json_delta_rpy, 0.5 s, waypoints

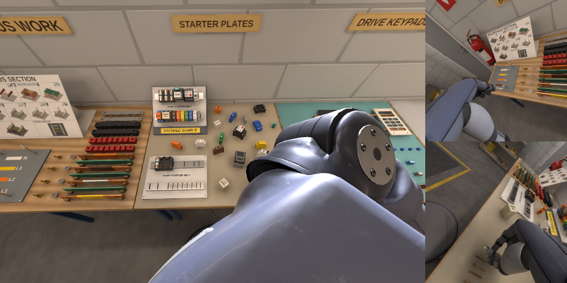R 119 -356 43, 0 0 -100, 67 74 0, 0, tips 15 37 125, 16 60 125, 7 44 66, -10 41 58, -22 41 53. L 494 358 431, 0 0 -100, -100 0 0, 96, tips 15 12 123, 21 -106 124, 4 -106 125, -13 -107 122, -28 -104 102. Base. Head -44 57. Camera 100 -49 727, 39 -37 -84, -69 -72 0

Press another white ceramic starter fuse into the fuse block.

{"right": {"position": {"x": 98.0, "y": 58.3, "z": 40.0}, "rotation": {"roll": 0.1, "pitch": 0.0, "yaw": -0.5}, "thumb": {"thumb_x": 2.0, "thumb_y": 18.6, "thumb_z": -6.7}, "index": {"index_x": 3.3, "index_y": -16.5, "index_z": -6.3}, "middle": {"middle_x": 0.0, "middle_y": 1.0, "middle_z": -3.5}, "ring": {"ring_x": -0.9, "ring_y": 1.3, "ring_z": -1.8}, "little": {"little_x": 0.1, "little_y": 0.5, "little_z": -1.4}}, "left": {"position": {"x": -0.5, "y": 0.8, "z": 0.5}}, "base": {"forward": -0.1, "left": 0.0, "turn_left": 0.0}}
